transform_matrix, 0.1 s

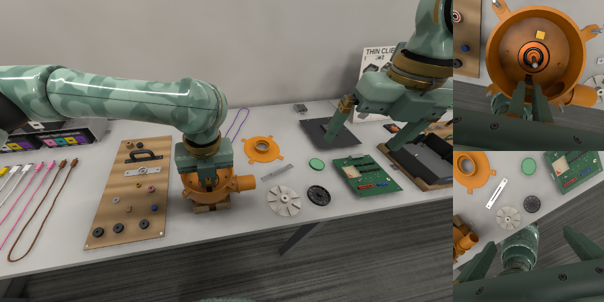R 419 -267 1057, 0 0 -100, -17 -98 0, 110. L 402 44 932, -2 0 -100, 16 -99 -1, 13. Base. Head 0 48. Camera 180 0 1289, 67 0 -74, 0 -100 0
right matrix: 0.985 -0.173 -0.004 0.419 -0.173 -0.985 -0.004 -0.267 -0.003 0.004 -1.000 1.057; gripper: 0.110
left matrix: 0.986 0.164 -0.018 0.402 0.164 -0.986 0.003 0.044 -0.018 -0.006 -1.000 0.932; gripper: 0.013
base: 0.000 0.000 0.000
head: -0.001 0.836

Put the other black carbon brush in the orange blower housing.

left matrix: 0.983 0.167 -0.078 0.404 0.171 -0.984 0.054 0.043 -0.067 -0.066 -0.996 0.922; gripper: 0.000
